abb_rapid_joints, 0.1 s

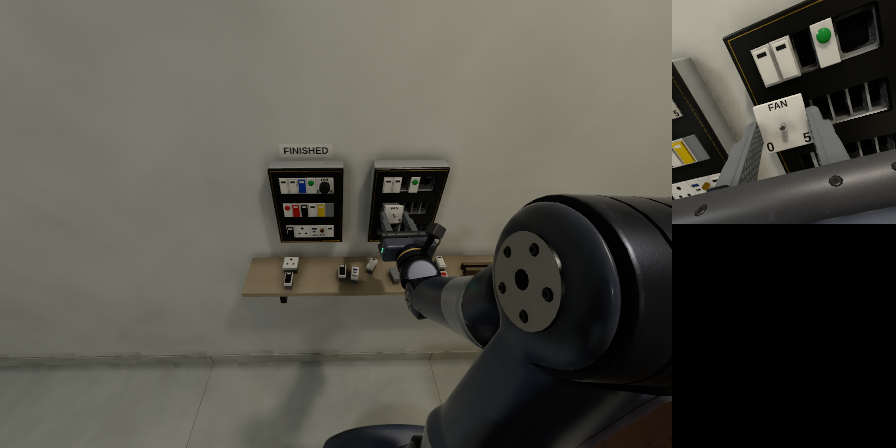R joints 5 13 128 -12 -53 11, 523 2 1064, 100 9 3, 9 -99 -6, 43. Torso joints 423. Base. Camera 25 152 1459, 77 -1 -64, -2 -100 0
MoveAbsJ [4.5,13.3,127.9,-12.2,-53.4,11.0], vmax, fine, tool0;
g_MoveTo 43.1;
Set_torso [423.0];
Set_base [0.0,0.0,0.0];

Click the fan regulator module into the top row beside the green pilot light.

MoveAbsJ [8.9,17.6,127.0,-11.2,-65.1,7.2], vmax, fine, tool0;
g_MoveTo 33.3;
